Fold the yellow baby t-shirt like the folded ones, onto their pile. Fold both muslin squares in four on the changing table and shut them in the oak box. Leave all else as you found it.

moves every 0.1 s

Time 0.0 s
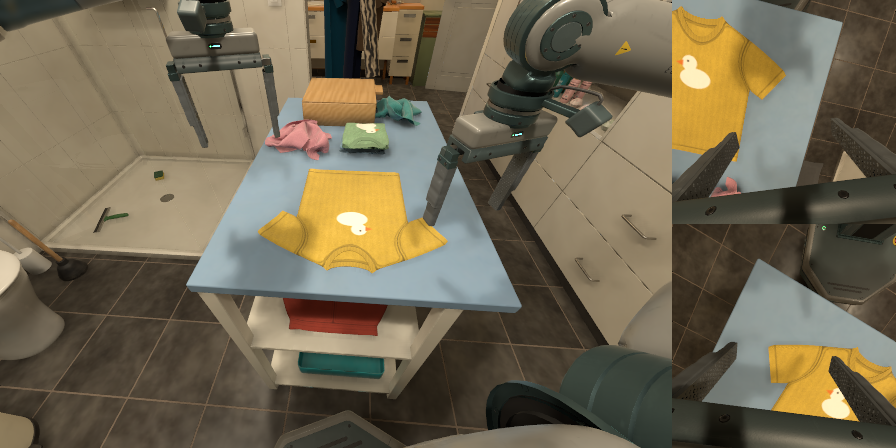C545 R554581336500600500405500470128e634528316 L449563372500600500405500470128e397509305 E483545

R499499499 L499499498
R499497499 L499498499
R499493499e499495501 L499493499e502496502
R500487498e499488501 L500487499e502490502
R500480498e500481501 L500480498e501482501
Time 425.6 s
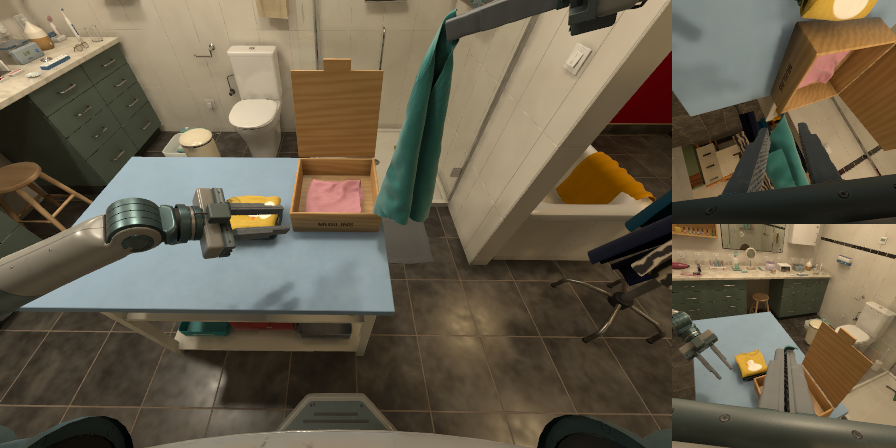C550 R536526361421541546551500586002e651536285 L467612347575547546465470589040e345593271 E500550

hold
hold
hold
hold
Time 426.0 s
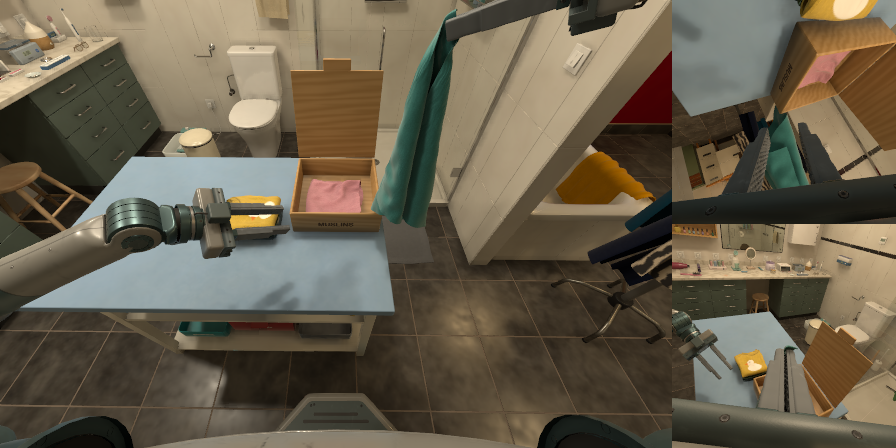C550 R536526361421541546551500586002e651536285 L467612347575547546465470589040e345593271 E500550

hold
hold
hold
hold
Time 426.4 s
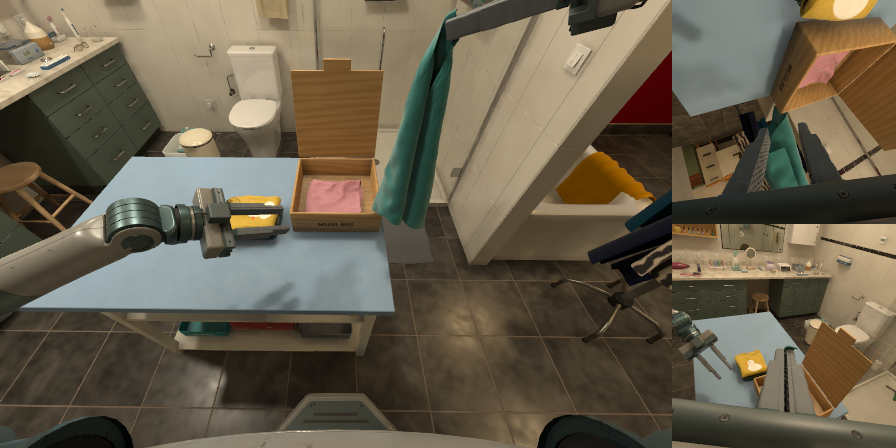C550 R536526361421541546551500586002e651536285 L467612347575547546465470589040e345593271 E500550

hold
hold
hold
hold
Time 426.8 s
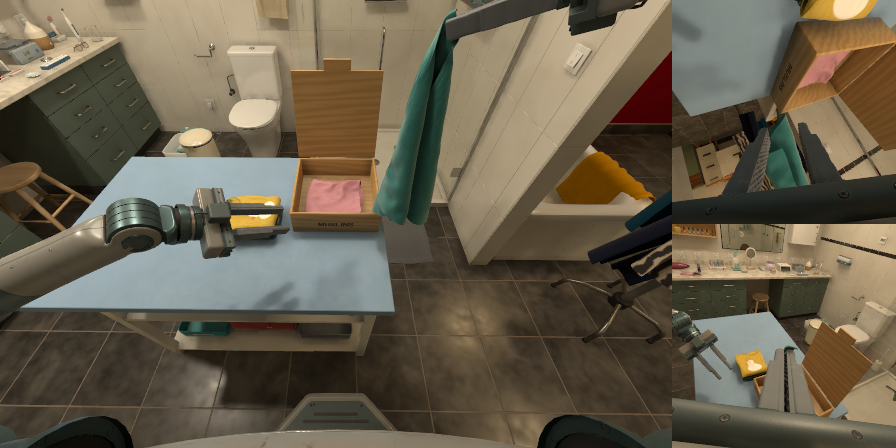C550 R536526361421541546551500586002e651536285 L467612347575547546465470589040e345593271 E500550

hold
hold
hold
hold
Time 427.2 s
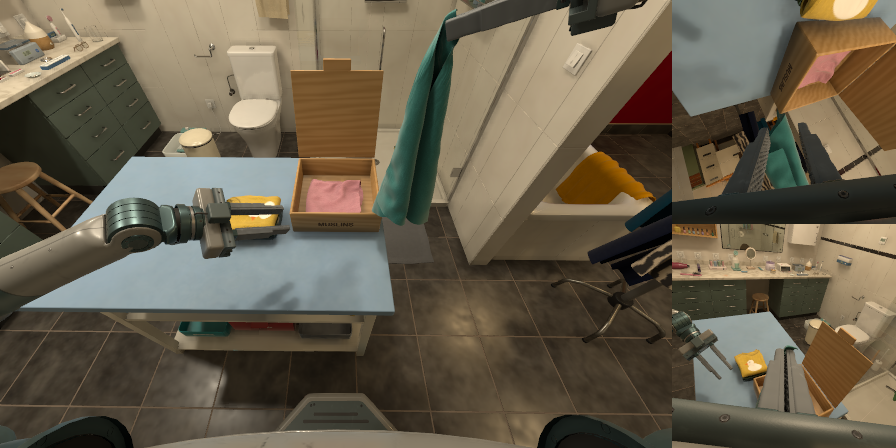C550 R536526361421541546551500586002e651536285 L467612347575547546465470589040e345593271 E500550

hold
hold
hold
hold
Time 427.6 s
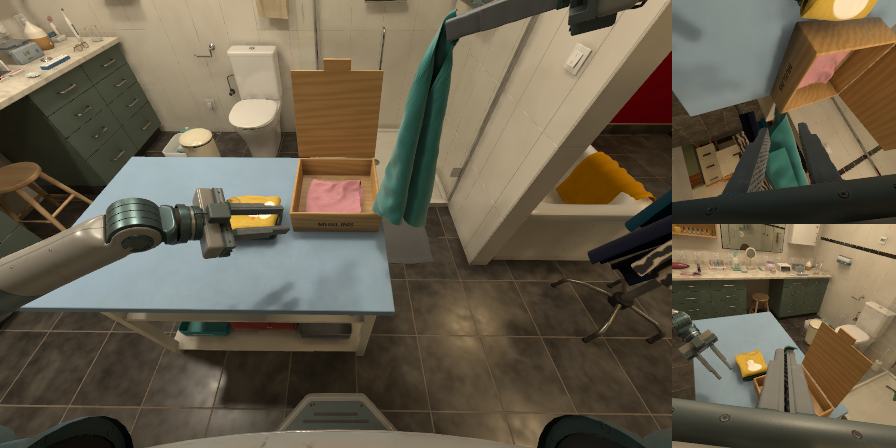C550 R536526361421541546551500586002e651536285 L467612347575547546465470589040e345593271 E500550

hold
hold
hold
hold
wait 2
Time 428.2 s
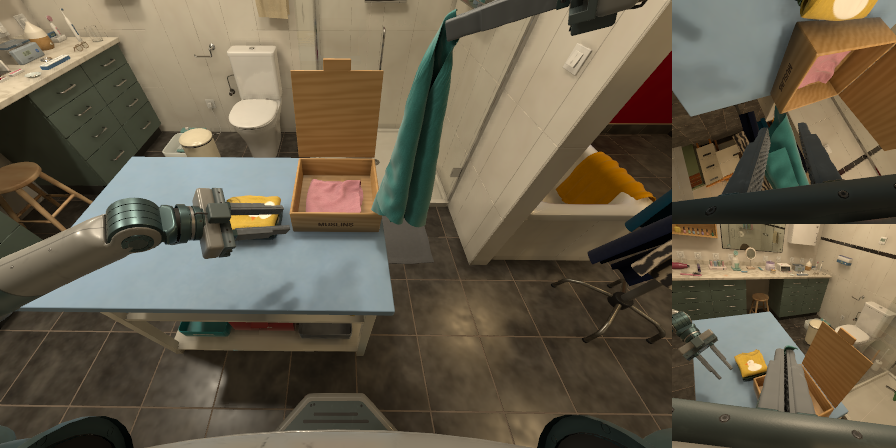C550 R536526361421541546551500586002e651536285 L467612347575547546465470589040e345593271 E500550

hold
hold
hold
hold
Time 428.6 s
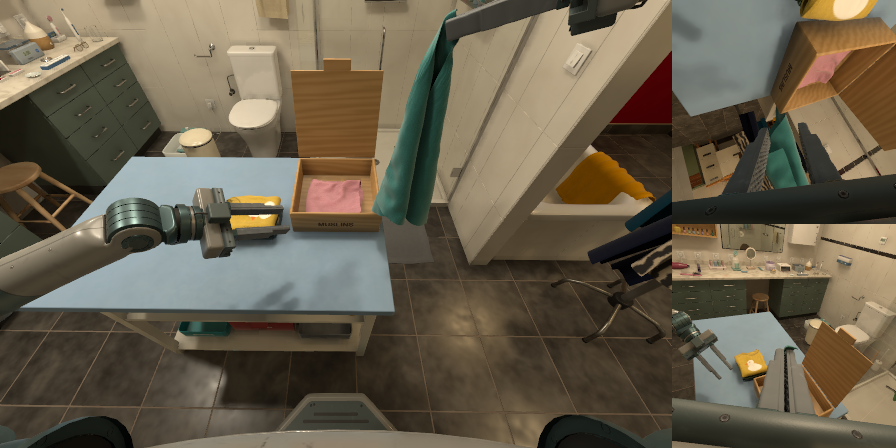C550 R536526361421541546551500586002e651536285 L467612347575547546465470589040e345593271 E500550

hold
hold
R501499498500495500500 L507499499499502497500
R503499497500491500500 L515498498498505494500
R504499497500488501500 L521497498497506491500
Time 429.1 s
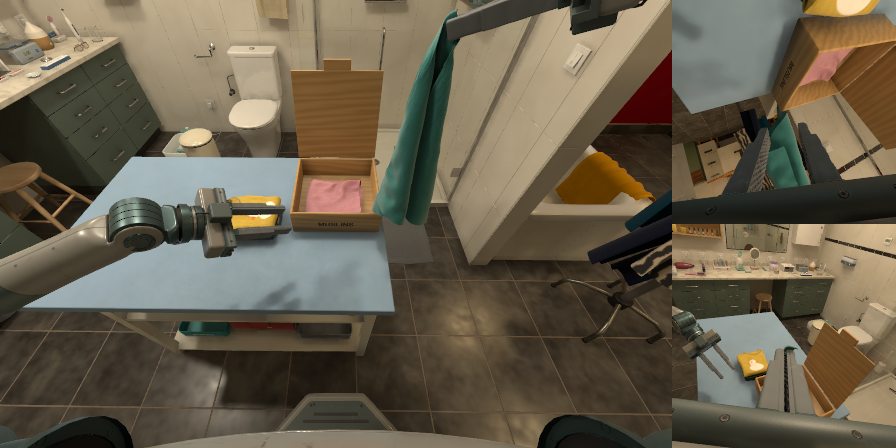C550 R536526361420541543547500588002e651536286 L469612347577546544466472590040e346594272 E500550

R504499497500487501500 L522497498497507491503
R504499496500486501500 L522497497497507491500
R504499495501486501500 L521496497497507491500
R504499494500486501500 L522496497497507491500
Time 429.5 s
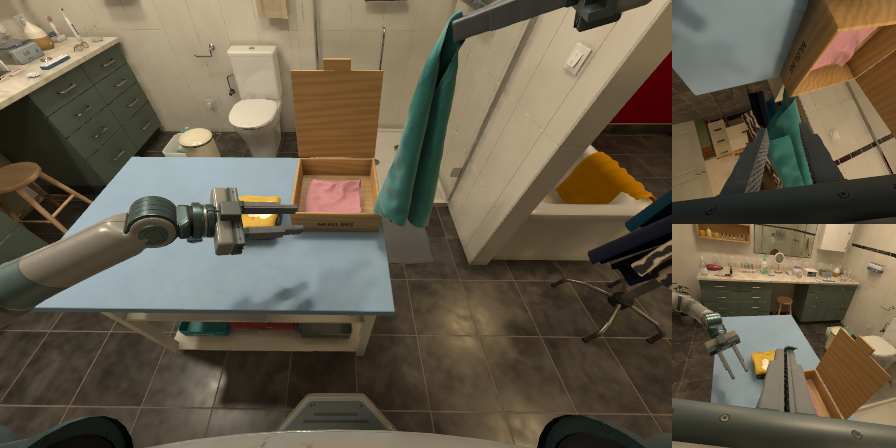C550 R537526360413540530533500594002e650540288 L476611346585538536471478593043e348597276 E500550

R504499495500487501500 L521497498496507491500
R504499495500487500500 L522496498496507491500
R504499496500487500500 L521497497497507491500
R504499496501486500500 L521496497497507491500
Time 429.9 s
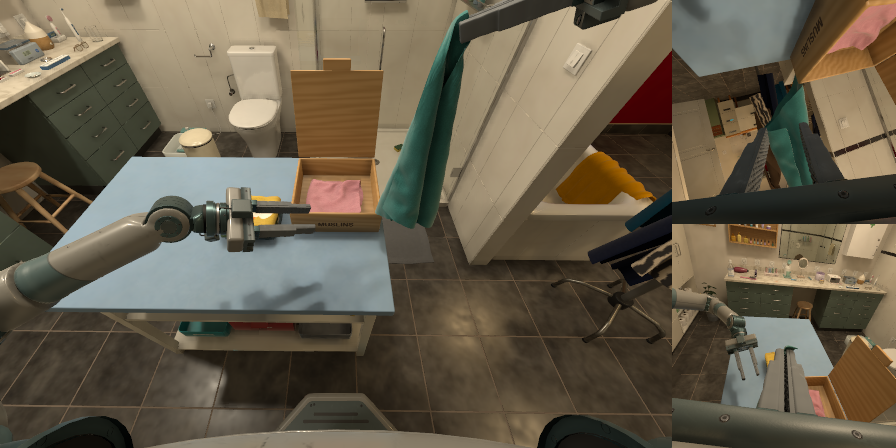C550 R539526359410539518520501598002e648542292 L483611346591532528476485596043e353601280 E500550

R504499495500486501500e490503516 L521496497497507491503
R505500495500487501500 L521496497497507491500
R505499495500487501500 L521497497497507491500
R505499496500487500500 L521496497497507491500
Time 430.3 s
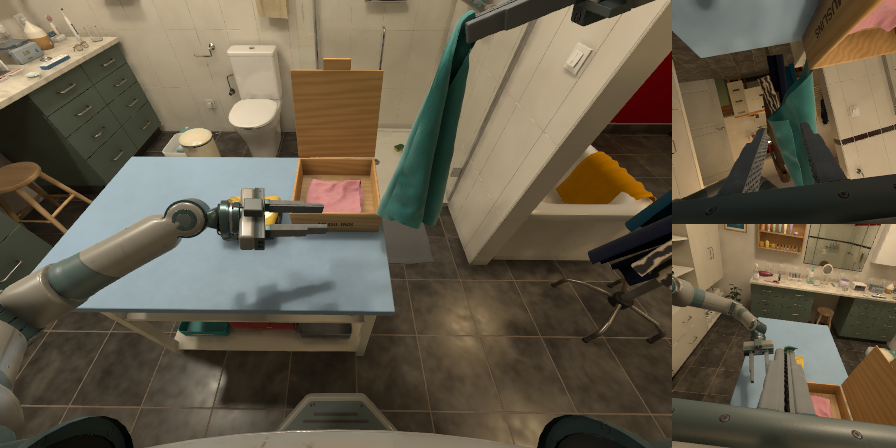C550 R541526358408538502502500600002e645543296 L491609345596521518484491598046e359608283 E500550

R505499496500486500500 L521496497496507491500
R505499496500487500500 L520496497496507491500
R505499495500487501500 L520496497497507491500
R505499495500487501500 L520496497497507490503
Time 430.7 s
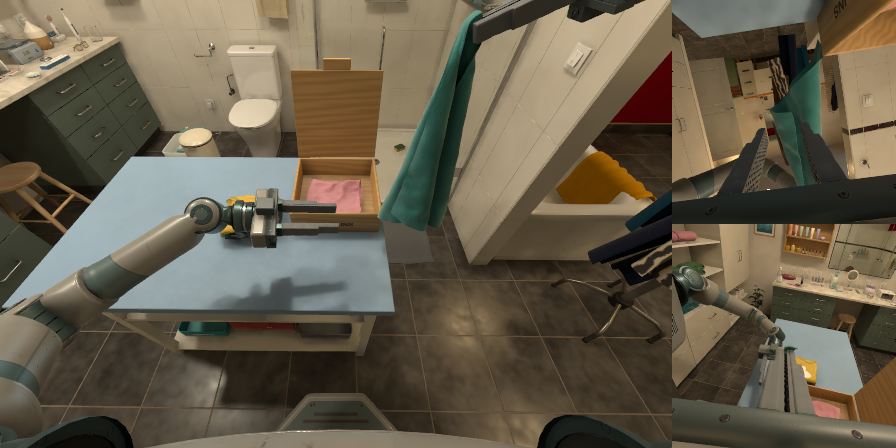C550 R543526357408538489488500599002e641544302 L497609345599513510490496599046e367616285 E500550

R505499495500487501500 L519496497497507491500e527521506
R503499496501491500500 L513497498
R501499498501495500500 L506497499499502497500
hold
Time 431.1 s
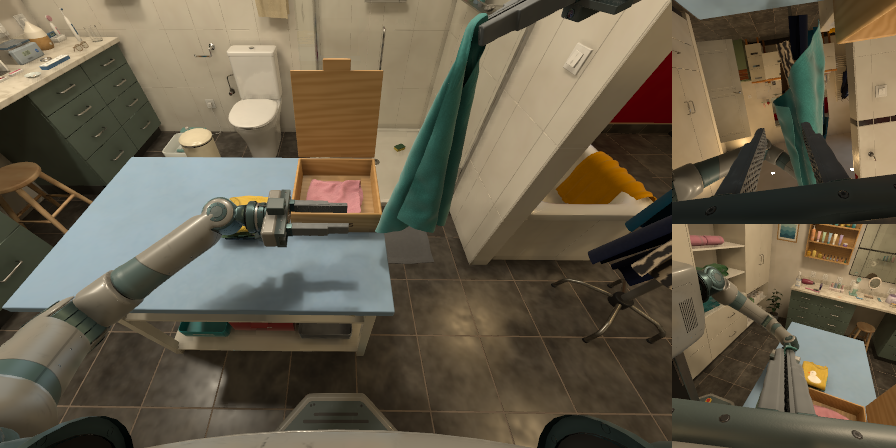C550 R544527356410537477475500597002e637544305 L503608344600504503497500600049e374621286 E500550

L499499498
hold
hold
hold
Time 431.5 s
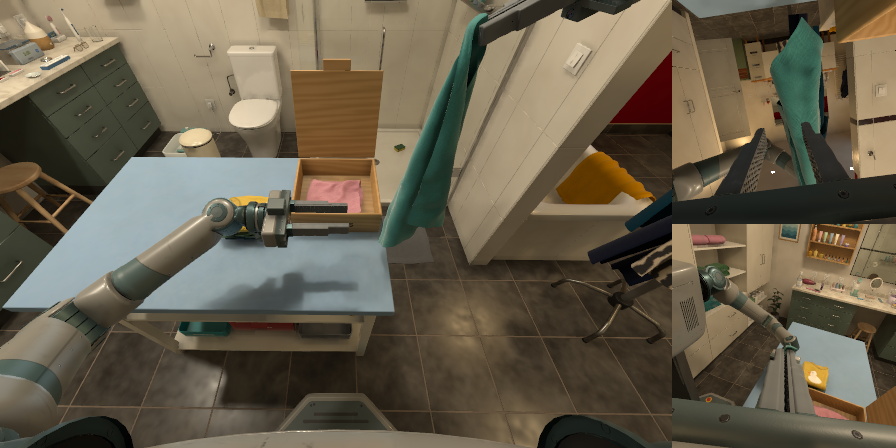C550 R544527356410538477475500597002e637545306 L503608344600503503497500600049e374622286 E500550

hold
hold
R498498498
hold
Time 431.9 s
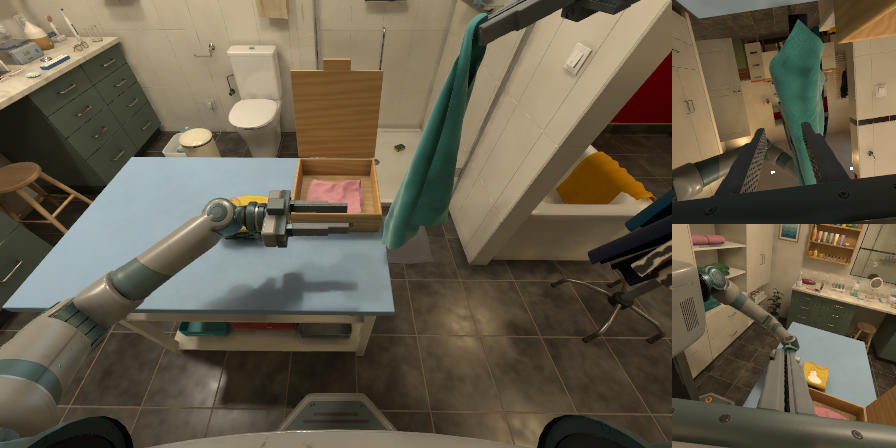C550 R544527356410537477475500597002e637544306 L503608344600503503497500600049e374622286 E500550

L499500499
hold
hold
hold
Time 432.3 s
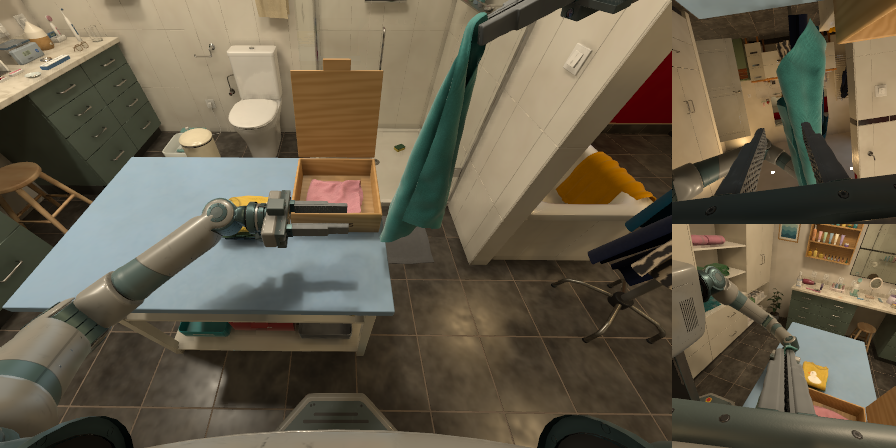C550 R544526356410537477475500597002e637544306 L503608344600503503497500600049e374622286 E500550

hold
hold
hold
hold
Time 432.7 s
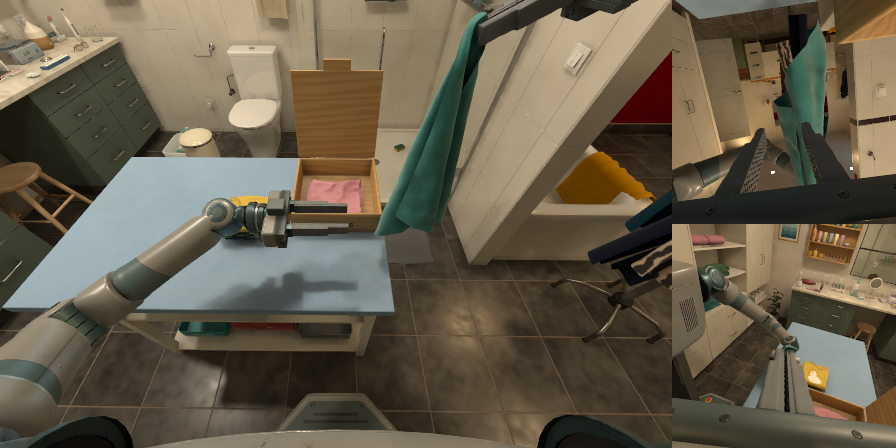C550 R544526356410537477475500597002e637544306 L503608344600503503497500600049e374622286 E500550

hold
hold
hold
hold
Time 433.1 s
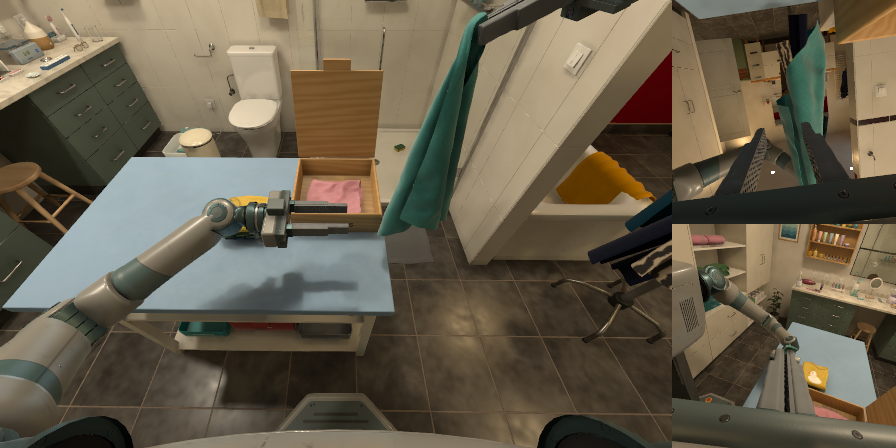C550 R544526356410537477475500597002e637544306 L503608344600503503497500600049e374622286 E500550

hold
hold
hold
hold
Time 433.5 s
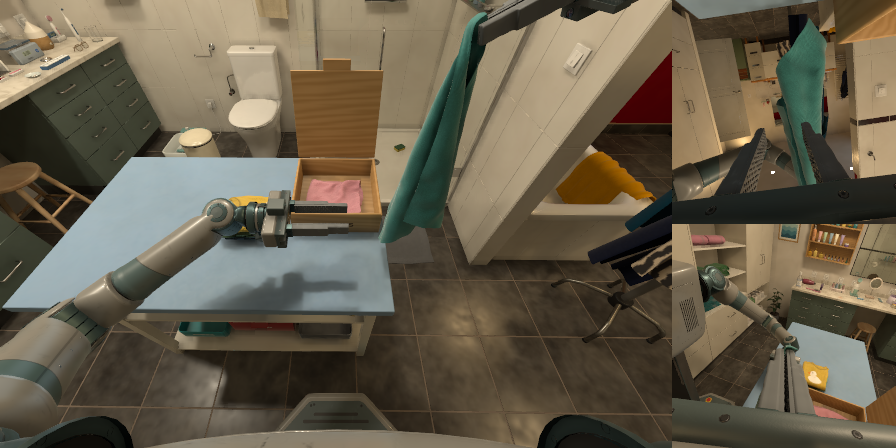C550 R544526356410537477475500597002e637544306 L503608344600503503497500600049e374622286 E500550

hold
hold
hold
hold
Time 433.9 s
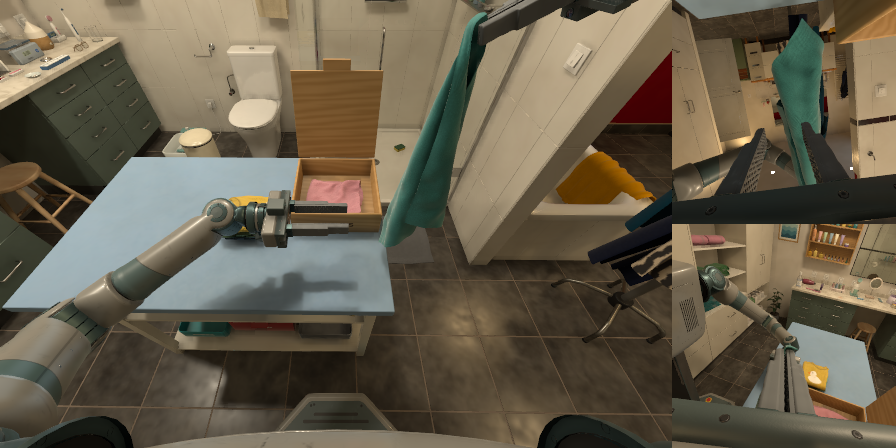C550 R544526356410537477475500597002e637544306 L503608344600503503497500600049e374622286 E500550

hold
hold
hold
hold
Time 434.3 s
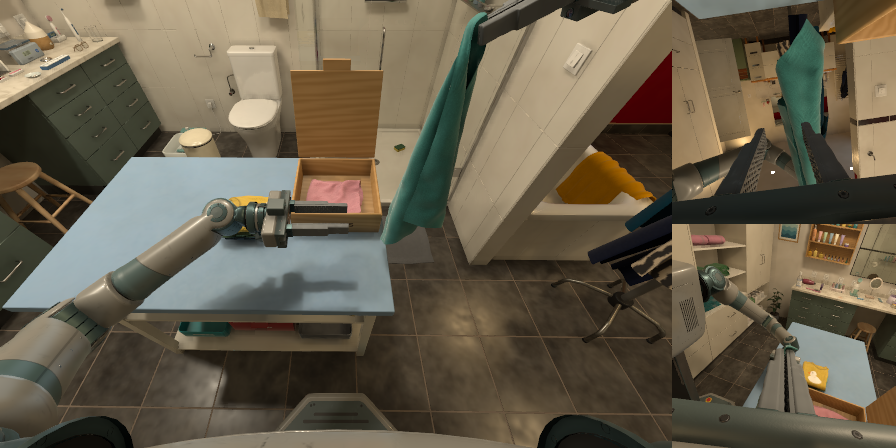C550 R544526356410537477475500597002e637544306 L503608344600503503497500600049e374622286 E500550

hold
hold
hold
hold
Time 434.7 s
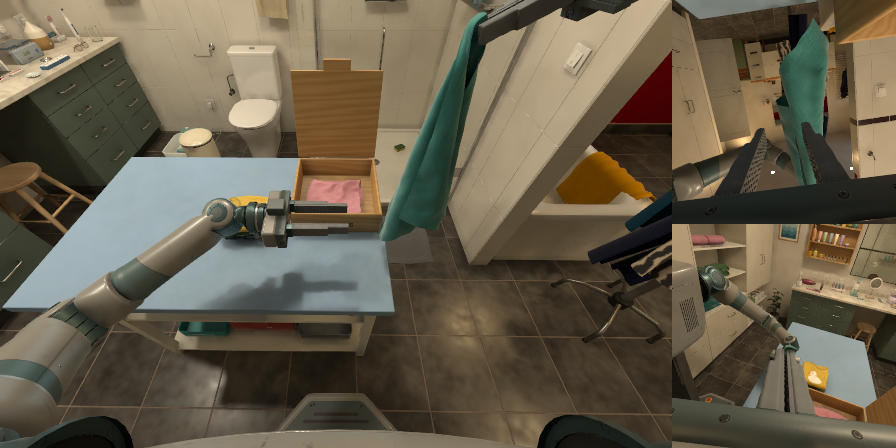C550 R544526356410537477475500597002e637544306 L503608344600503503497500600049e374622286 E500550

hold
hold
hold
hold
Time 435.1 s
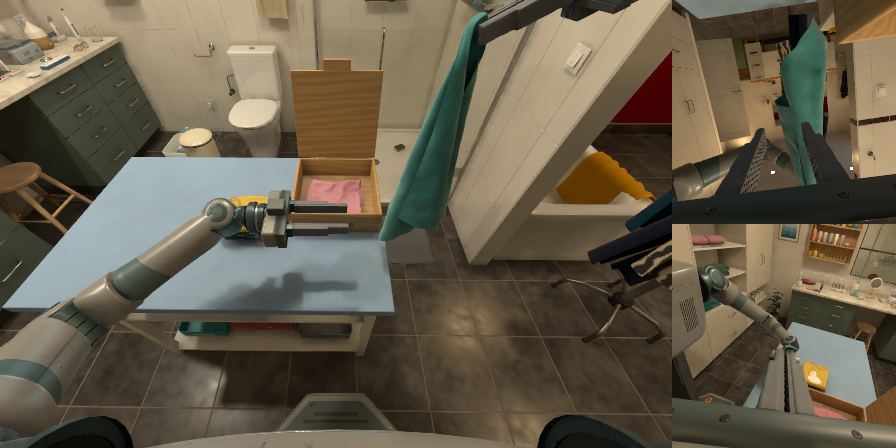C550 R544526356410537477475500597002e637544306 L503608344600503503497500600049e374622286 E500550

hold
hold
hold
hold
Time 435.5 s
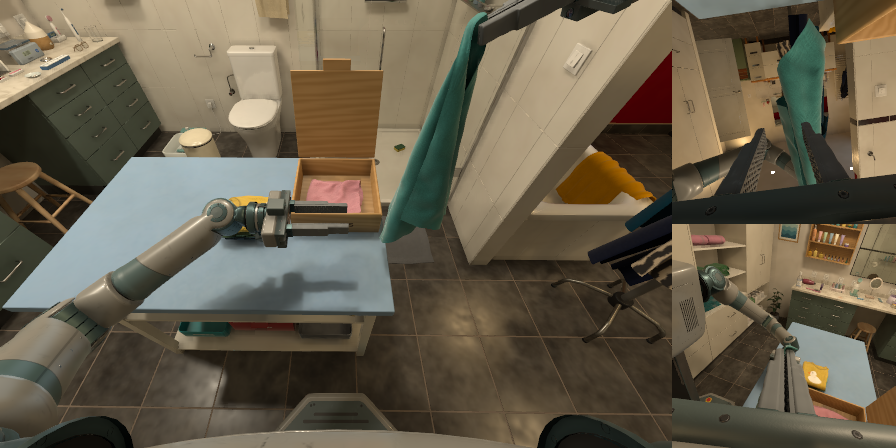C550 R544526356410537477475500597002e637544306 L503608344600503503497500600049e374622286 E500550

hold
hold
hold
hold
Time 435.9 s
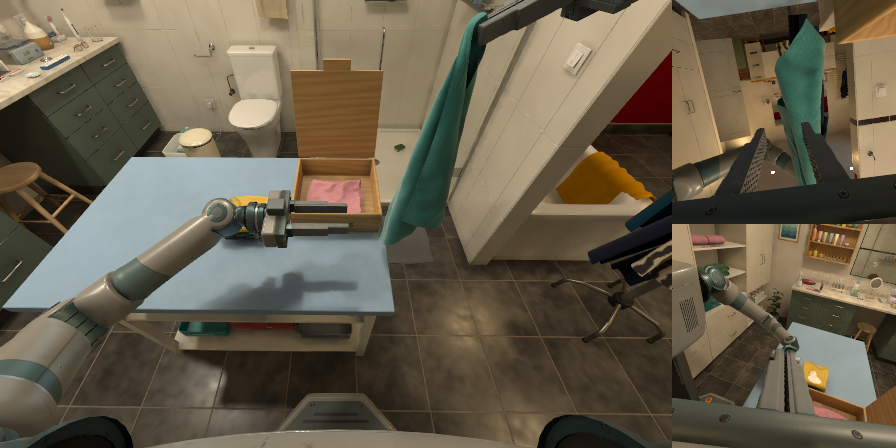C550 R544526356410537477475500597002e637544306 L503608344600503503497500600049e374622286 E500550

hold
hold
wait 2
R500499498496502499500
R500499498492504497500
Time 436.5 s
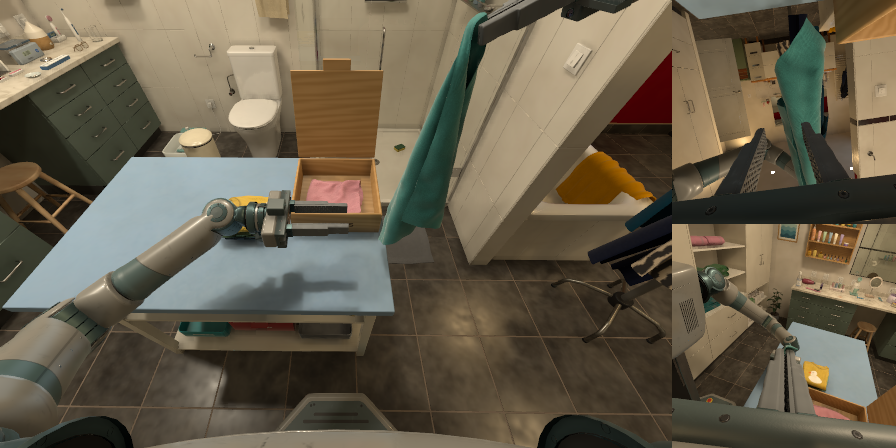C550 R544526356410537477476502597002e637544306 L503608344600503503497500600049e374622286 E500550

R500499498489506496500
R499499498488507496500
R499499498488507496500
R499499499488507496500
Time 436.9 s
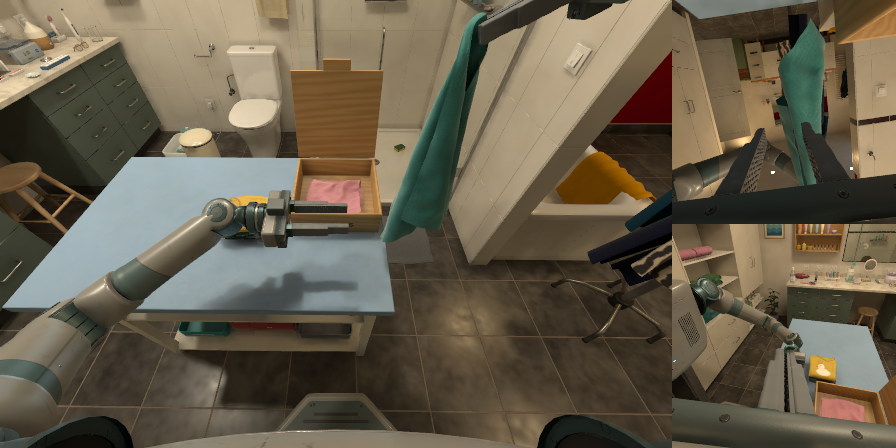C550 R544526356410539479484516597002e638543305 L503608344600503503497500600049e374622286 E500550

R499498499488507496500
R499499499488507497500
R499499498488507497500
R499499498489507496500
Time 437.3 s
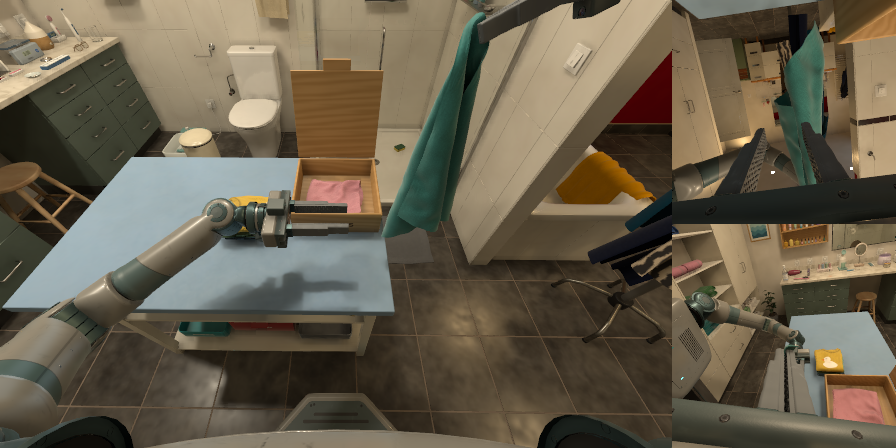C550 R544526356410539480493531595002e639542303 L503608344600503503497500600049e374622286 E500550

R500499498489507496500
R500499498488507496500
R500499498488507496500e501492497
R499499499488507496500
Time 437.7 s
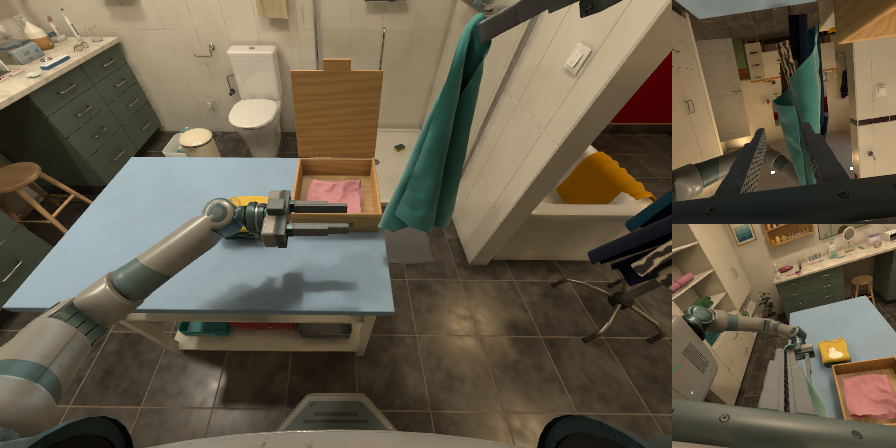C550 R544526356411541482502544590002e640540302 L503608344600503503497500600049e374622286 E500550

R499499499488507496500
R499498498488507497500
R499499498488507497500
R499499498489506496500
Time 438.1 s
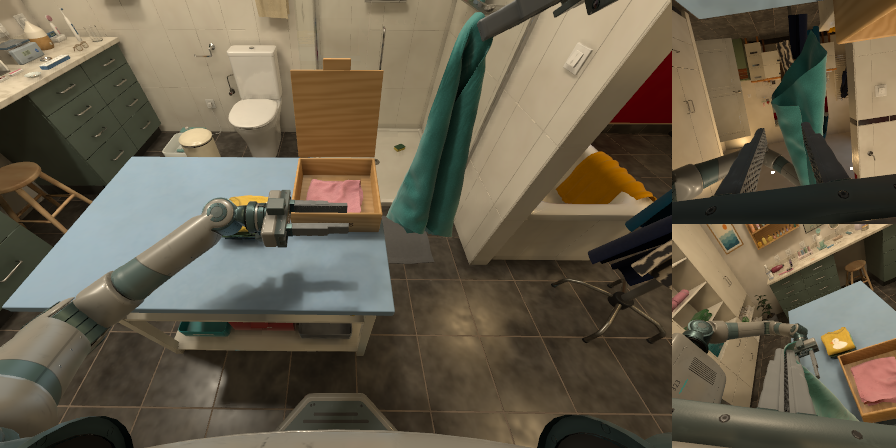C550 R544526356411542484511556582002e640537301 L503608344600503503497500600049e374622286 E500550

R499499498489506496500
R499499498489507496500
R500499498488507496500
R500499498488507496500
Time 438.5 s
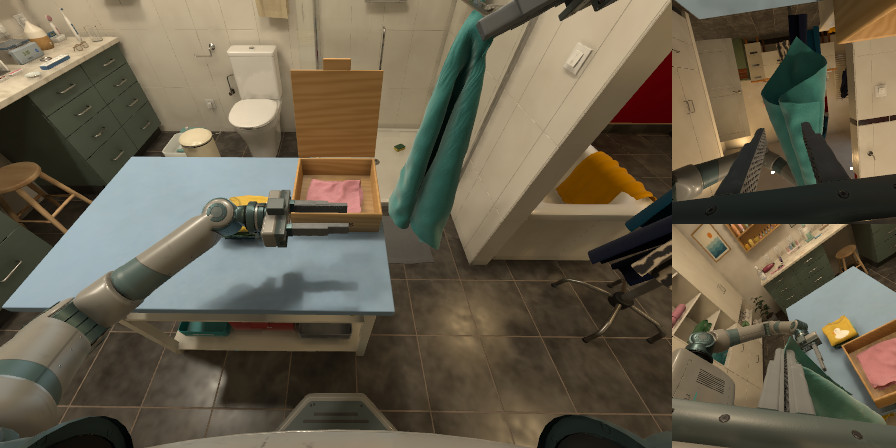C550 R544526356412544484519564574002e641535300 L503608344600503503497500600049e374622286 E500550

R500499498488507496500
R499499499488507496500
R499499499488507496500
R499499498489506497500
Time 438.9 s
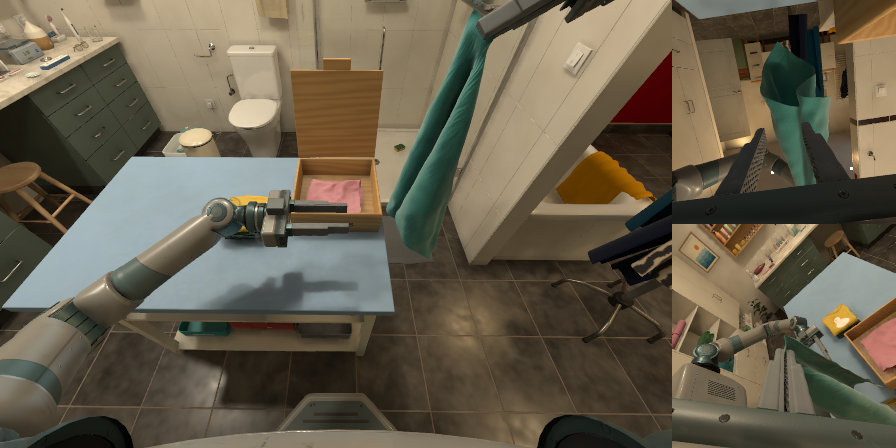C550 R545526356413547485529574561002e641534300 L503608344600503503497500600049e374622286 E500550

R499499498492505498500
hold
hold
hold
